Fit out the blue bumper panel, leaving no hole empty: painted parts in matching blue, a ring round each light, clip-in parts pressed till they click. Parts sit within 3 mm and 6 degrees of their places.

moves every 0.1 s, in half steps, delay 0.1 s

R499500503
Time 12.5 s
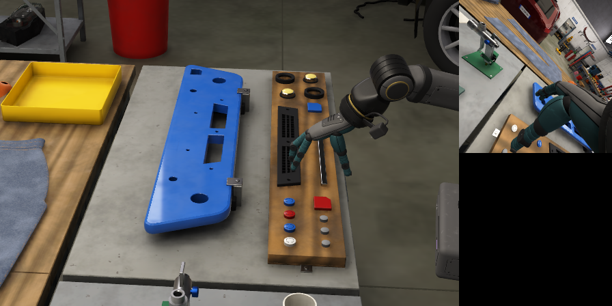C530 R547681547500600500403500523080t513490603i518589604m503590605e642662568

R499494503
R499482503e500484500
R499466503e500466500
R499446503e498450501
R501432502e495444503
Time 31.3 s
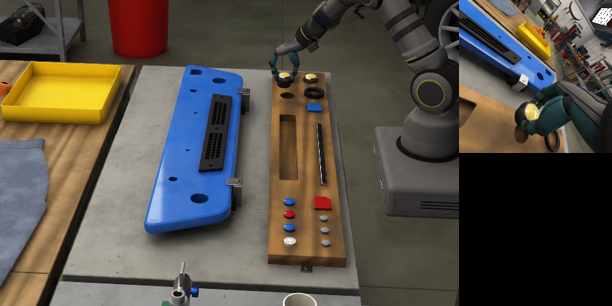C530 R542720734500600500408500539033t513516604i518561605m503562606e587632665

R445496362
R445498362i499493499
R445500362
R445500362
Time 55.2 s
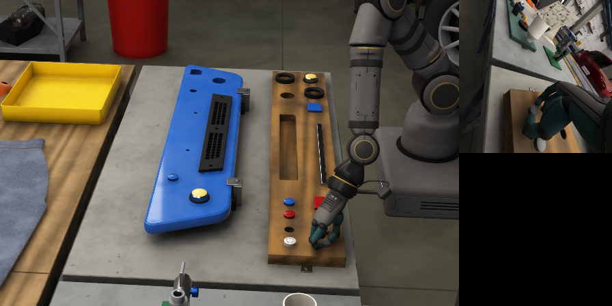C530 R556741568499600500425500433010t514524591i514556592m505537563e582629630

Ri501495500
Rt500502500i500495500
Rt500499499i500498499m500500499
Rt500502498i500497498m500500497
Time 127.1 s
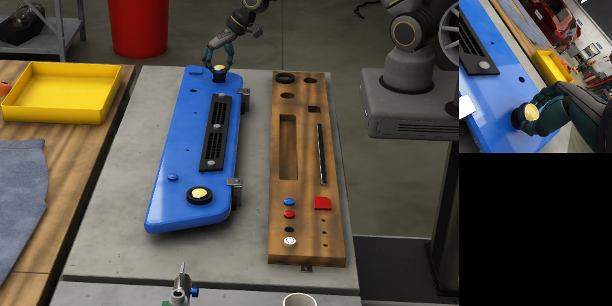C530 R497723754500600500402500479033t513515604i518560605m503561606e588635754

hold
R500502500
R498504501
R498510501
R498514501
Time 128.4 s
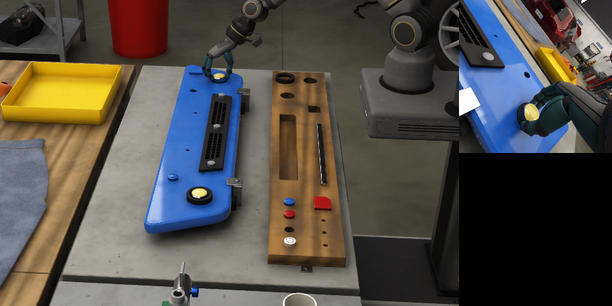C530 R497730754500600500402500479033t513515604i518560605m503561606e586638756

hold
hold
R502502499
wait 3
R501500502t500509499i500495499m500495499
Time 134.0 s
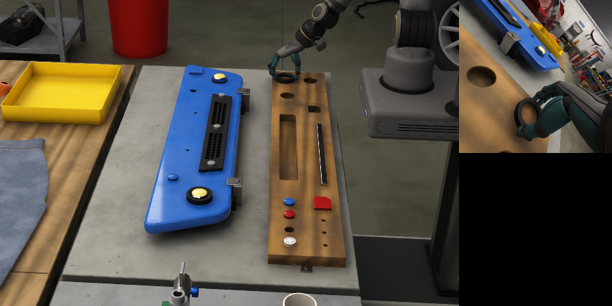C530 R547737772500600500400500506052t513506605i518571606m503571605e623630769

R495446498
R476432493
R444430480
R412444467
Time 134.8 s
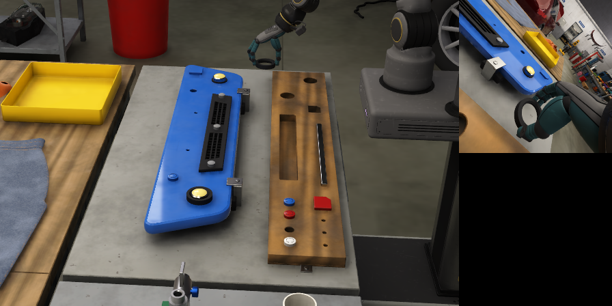C530 R529723766500600499400500506052t513506605i518570605m503570605e613623755

R368498448
R376500450
R390502454
R412504463
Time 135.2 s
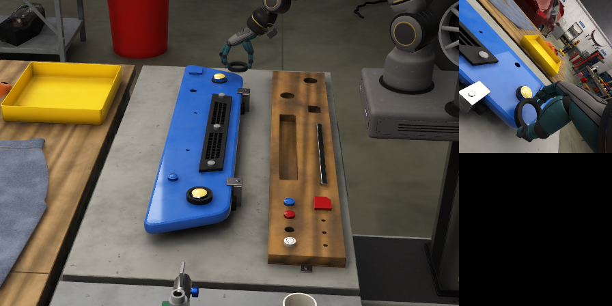C530 R509723758500600499400500506052t513506605i518570605m503570605e596626748

R436508473
R459506483
hold
R491502496
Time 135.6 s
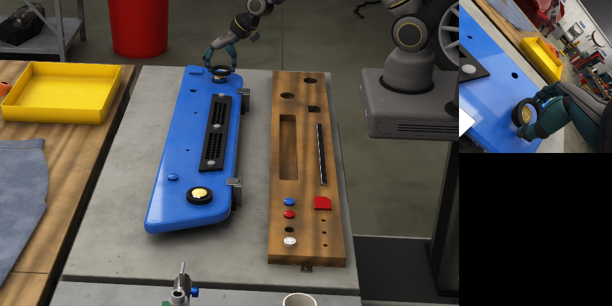C530 R498724754500600500400500506052t513506605i518570605m503570605e587631743

hold
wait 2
R499502503
R500504504
R500510504
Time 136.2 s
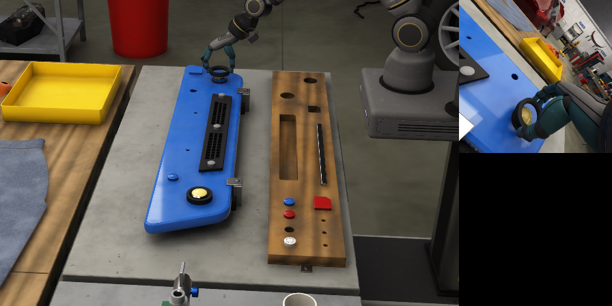C530 R498724753500600500400500506052t513506605i518570605m503570605e586631743

R499514503
R500520500
R500522500
R500522500
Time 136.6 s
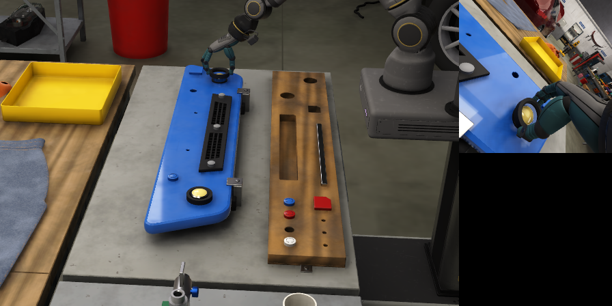C530 R498726754500600500400500506052t513506605i518570605m503570605e586632744

R500520500
R500514500
hold
hold
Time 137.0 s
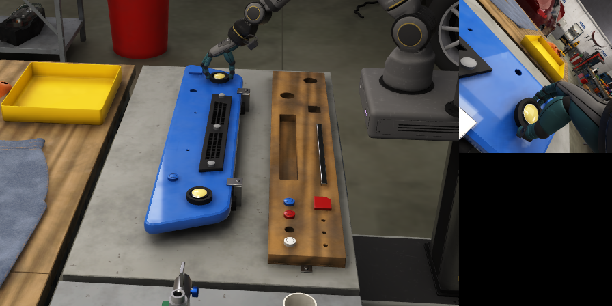C530 R498730754500600500400500506052t513506605i518570605m503570605e584634745

hold
Rt500506500i499496500m500497500
R501498502t500499500i500499500m500499500
Ri500501500m500501500
R501494502t500499500i500502500m500502500
R501488502t500498500i500502500m500502500
R498482501t500497500i500502500m500503500
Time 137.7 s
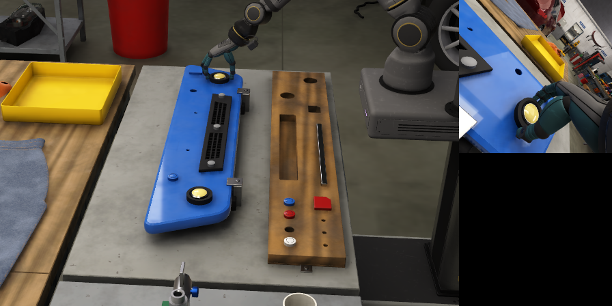C530 R498729754500600500400500506056t513504605i518573605m503572605e584634745

R500480500t500496500i500505500m500505500
R500482500t500498500
R502488499
hold
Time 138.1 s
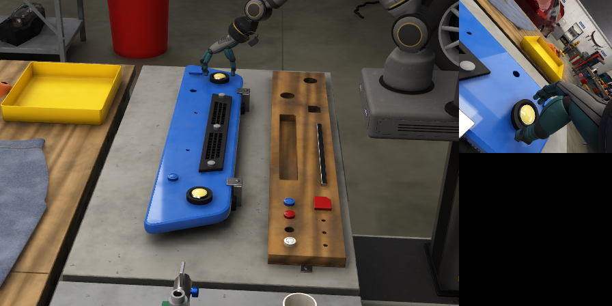C530 R498727754500600500400500506064t513501605i518577605m503577605e585633744

hold
hold
Rt500503500i500496500m500497500
Rt500508500i500491500m500492500
Rt500512500i500488500m500488500
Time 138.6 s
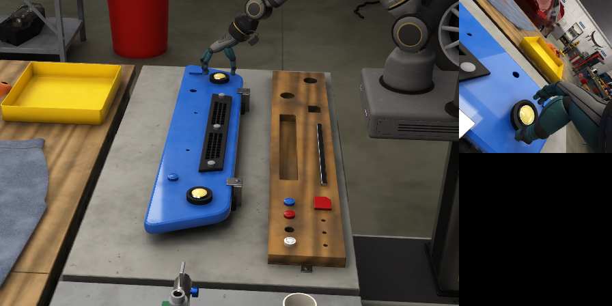C530 R498726754500600500400500506061t513502605i518576605m503576605e586632744

Rt500512500i500492500m500496500
Rt499500500i500499500m500499500
Rt500502500i500498500m500497500
Rt501513498i499490499m500494499
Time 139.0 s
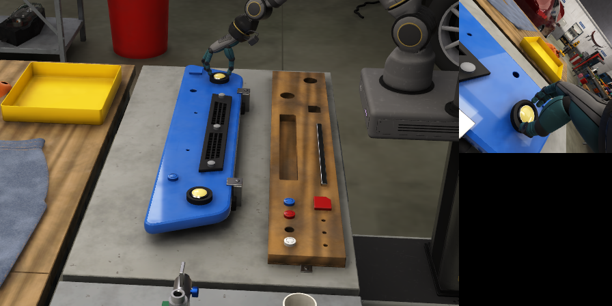C530 R498726754500600500400500506044t513512605i518567605m503569605e586632744

Rt503533490i499478495m501488497
Rt500503500i500499500m500498500
Rt499488502i501509501m500503501
R500502500
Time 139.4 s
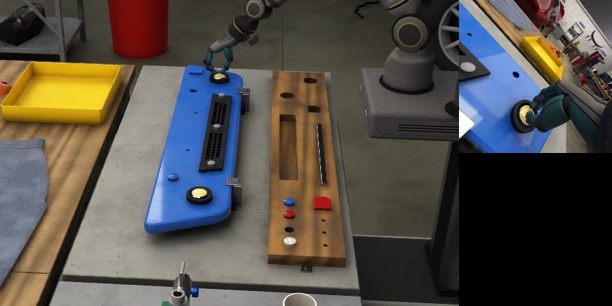C530 R498726754500600500400500506012t514532601i517553603m504560604e586632744

Ri500506501
R500504500
R500510500
R500518500
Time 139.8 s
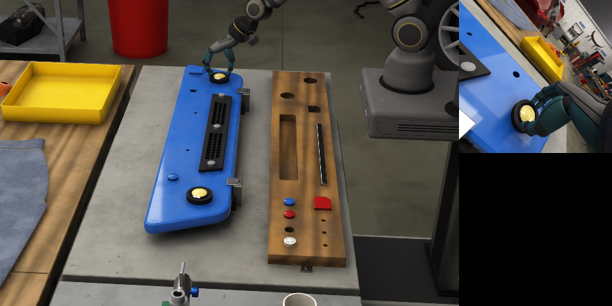C530 R498727754500600500400500506038t513514605i518565605m503565605e586632744

R498528501
R500534500
R501536502
R503530501
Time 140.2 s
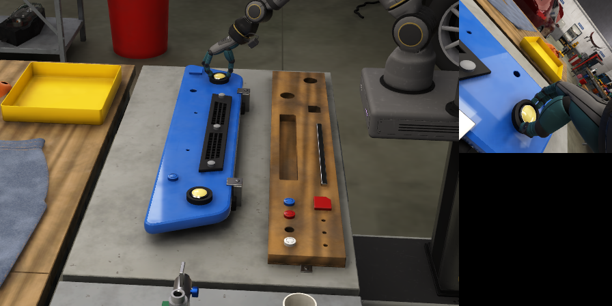C530 R497728754498600500400498506039t512512604i518564605m503564605e585633744

R503508501m500502501
R503486501
R503482501t500502500
R501482502
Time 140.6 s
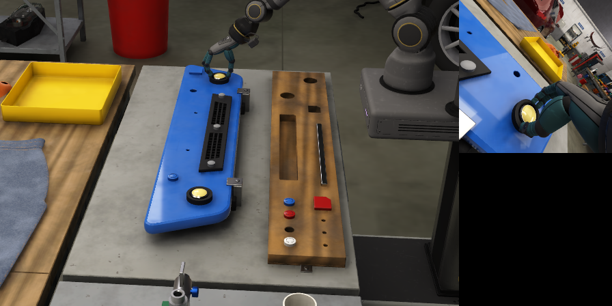C530 R498727754499600500400499506039t513513604i518565605m503565605e585633745

hold
Rt500499500
Rt500499500
hold
hold
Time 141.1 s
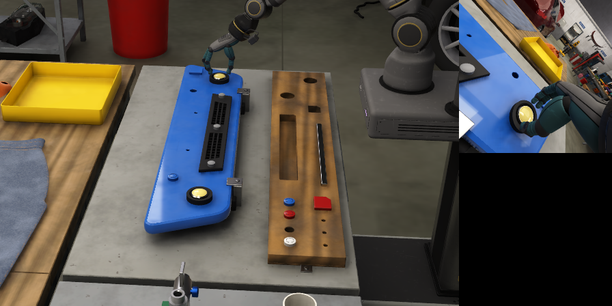C530 R498725754500600500400500506039t513513604i518566605m503566605e586632744

Re502500508
Re505502518
Re507504526
Re509506529
Re510506531
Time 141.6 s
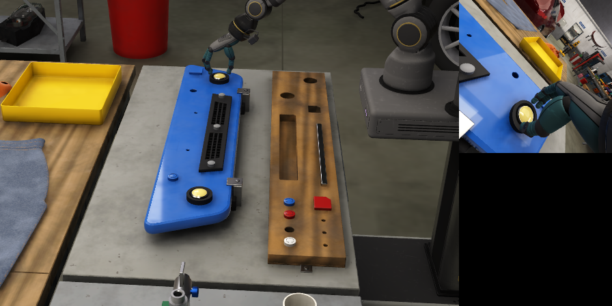C530 R498725754500600500400500506040t513513604i518566605m503566605e587632745

Re510508531
Re509508534
R501496493t500498500i500502500m500502500e509504525
R507492478e510494506
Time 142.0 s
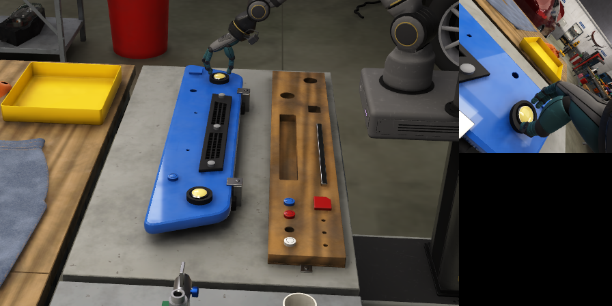C530 R498725754500600500400500506040t513513604i518566605m503566605e588633750

R515488456
R525490428
R533494401
R541498381
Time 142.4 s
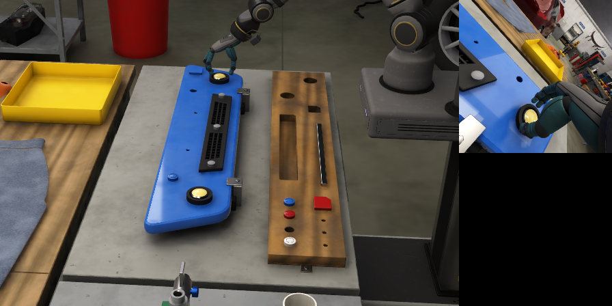C530 R500724748500600500400500506043t512512604i518567605m503567605e590631749

R546498369
R553498365
R559496364
R567498367
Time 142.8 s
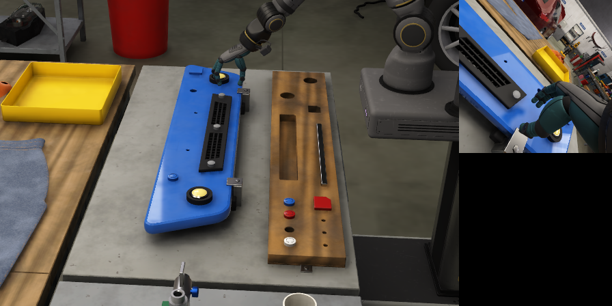C530 R506724729500600500400500506043t512512604i518567605m503568605e592625732

R574498370
R581498375
R587498379
R592498383
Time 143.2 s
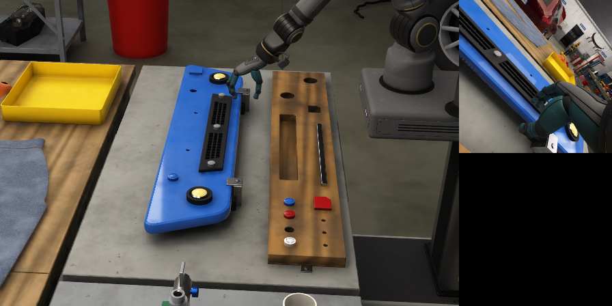C530 R518724709500600500400500506043t512512604i518567605m503568605e600622714

R598498387
R603498391e591496449
R604498393
R607498395
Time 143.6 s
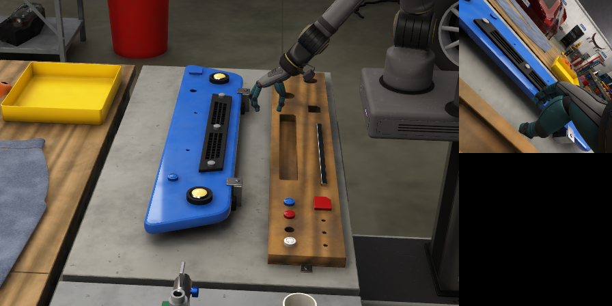C530 R533724690500600500400500506043t512512604i518567605m503568605e613621701

R608500397
R609504399
R603512404
R591526415
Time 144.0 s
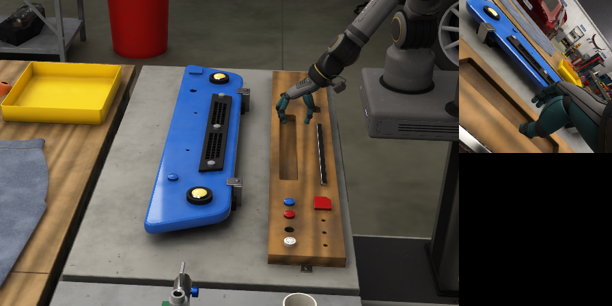C530 R549724674500600500400500506043t512512604i518567605m503568605e626621698

R571536433
R547542457e519524463
R526538477e505520470
Re498512483
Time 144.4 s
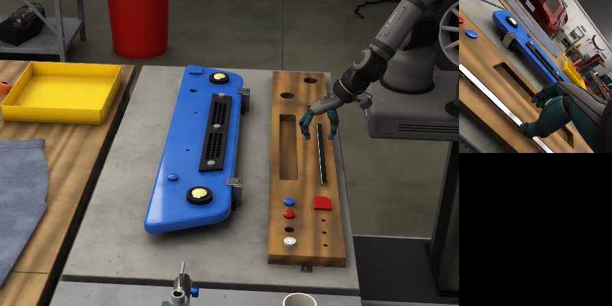C530 R562728662499600500400499506043t512512604i518567605m503568605e633624693

hold
R498504501
hold
hold
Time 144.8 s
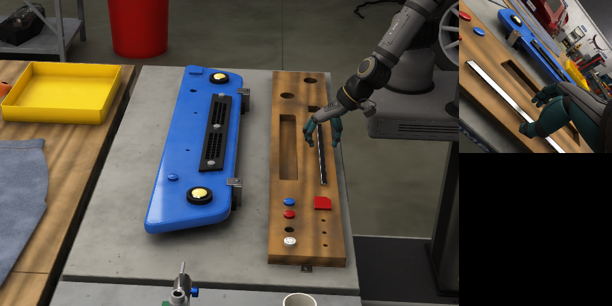C530 R564732661500600500400500506043t512512604i518567605m503568605e633626691

hold
hold
Re487494509
Rt500504500i500496500m500496500
R497506504t500505500i500495500m500495500
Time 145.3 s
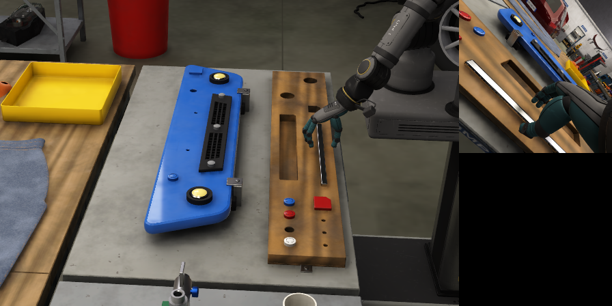C530 R564732661500600500400500506043t512512604i518567605m503568605e633626691

R497516504t500505500i500495500m500495500
R497528504t500504500i500495500m500495500
R497534504t501506499i500496499m500498499
R497530504t502522494i500486496m500492497e498518471
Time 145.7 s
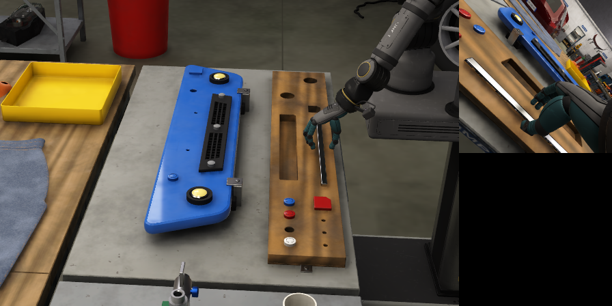C530 R563734661500600500400500506032t513517604i518562605m503562605e632627689

R497520504t500504499i500497499m500498499
Rt501514496i500490498m500494499
Rt499490503i500507502m500503502
R498502501t499488503
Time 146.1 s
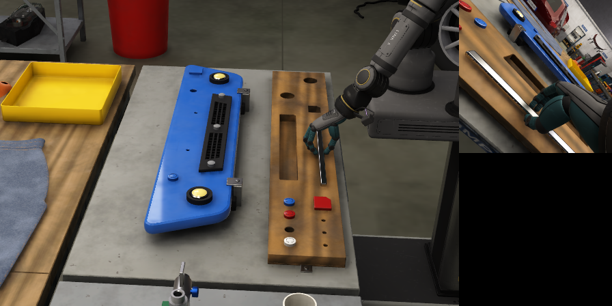C530 R563738661500600500400500506015t513527602i518553604m503557604e632629686

Rt499487502i500508501
Rt500494500i500502500
Rt500499500m500499500
Rt500506500i500496500m500495500
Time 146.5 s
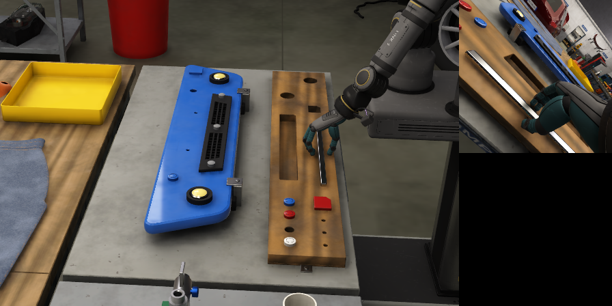C530 R563738661500600500400500506029t512518605i518561605m503559605e632629686

Rt500506500i500496500
Rt500506500i500496500m500495500
Rt500506500i500496500m500495500
Rt500506500i500496500m500495500
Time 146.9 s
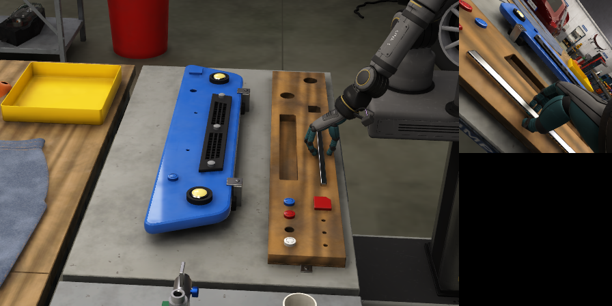C530 R563738661500600500400500506022t512521605i518557605m503554605e632629686

Rt500506499i500496500m500494499
Rt500507499i500496500m500499499
Rt500507499i500496500
Rt500501500i500495500
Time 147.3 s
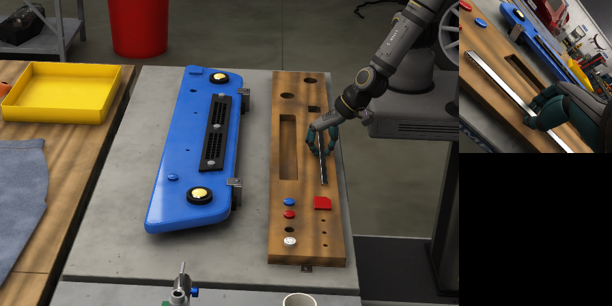C530 R563738661500600500400500506014t512525605i518552605m503551606e631629686

Rt501504499i500498499m500498499
Rt501508498i500496498m500496499
Rt501511497i500495498m500496499
R499496503
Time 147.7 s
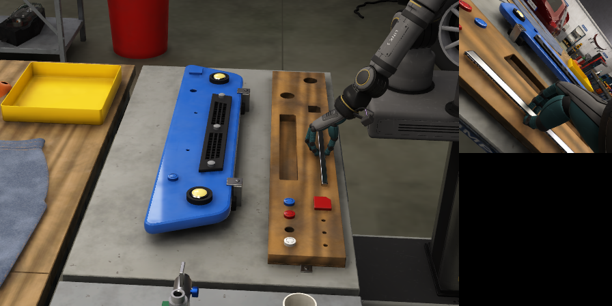C530 R563738661500600500400500506013t512525605i518551605m503551605e631629686

R499486503t501511497m500496499
R497466504i499494498
R495442503t501510497
R477422508
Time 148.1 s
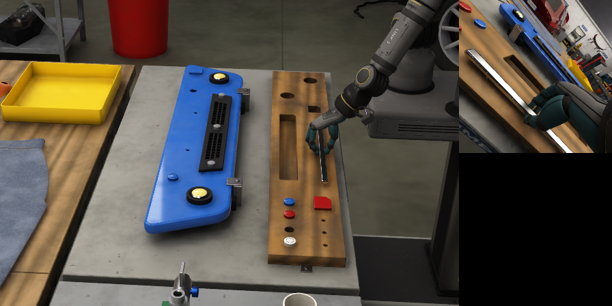C530 R563736661500600500400500506012t512526605i518551605m503551606e631628687

R449412511
R417422519
R390446522
R372470527
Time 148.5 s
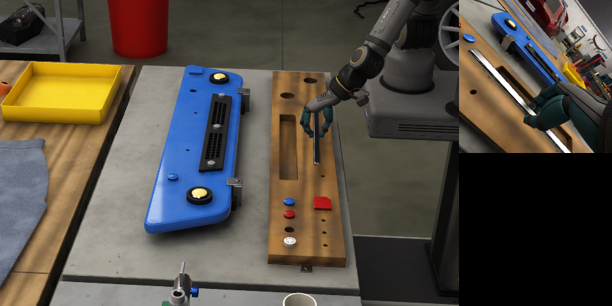C530 R557724662500600500400500506011t513526604i517551605m503551606e626621699

R363486528
R359494529
R358498530
R358500530
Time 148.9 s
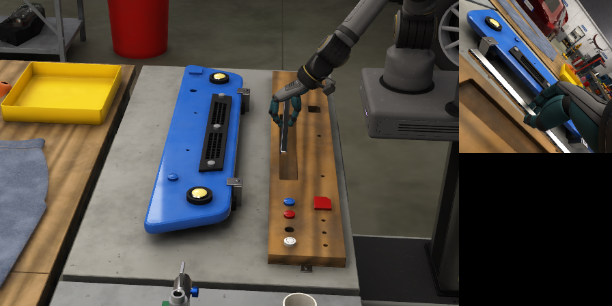C530 R537720666500600500400500506011t513526604i517551605m503551606e616623697

R358500530
R359500529
R360500531
R360500531
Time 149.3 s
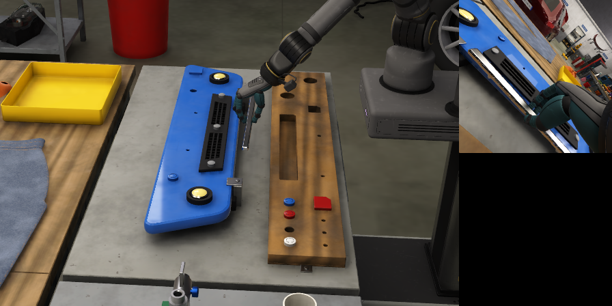C530 R515720670500600500400500506011t513526604i517551605m503551606e600628696

R359500529
R370504528
R386512524
R415520520t500509497
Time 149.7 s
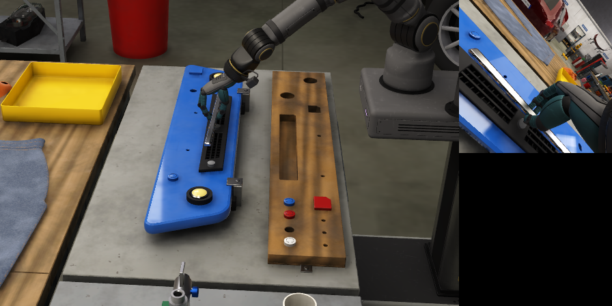C530 R493720674500600500400500506011t513526604i517551605m503551606e585638699

R446528513
R472524506
R488516502
hold
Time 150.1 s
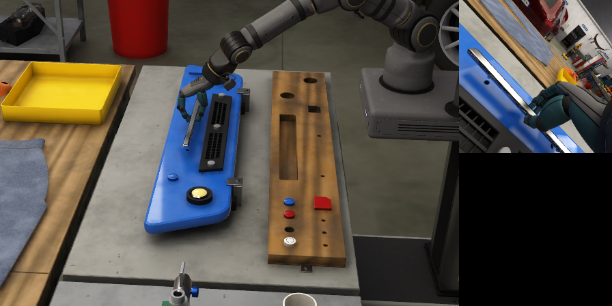C530 R482724677500600500400500506012t512526604i517551605m503551606e577646701

hold
hold
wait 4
R501496502
hold
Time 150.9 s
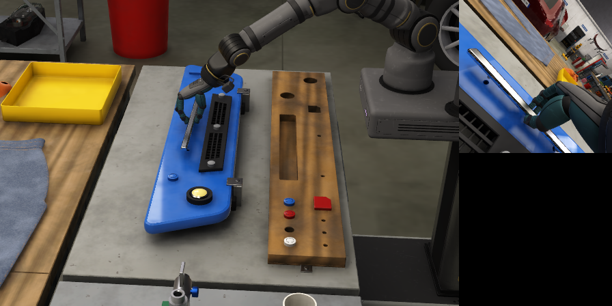C530 R481725677500600500400500506012t512526604i517551605m503551606e576647701

hold
R499498503
Rt499509498m501495498
hold
R501502502502498499500
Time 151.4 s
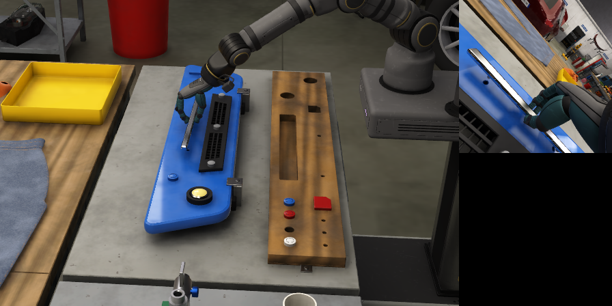C530 R481725677500600500400500506012t512526604i517550605m503550606e576647701

R502508504504496500500
R502514504504494500500
R502518504
R501522502t501510497
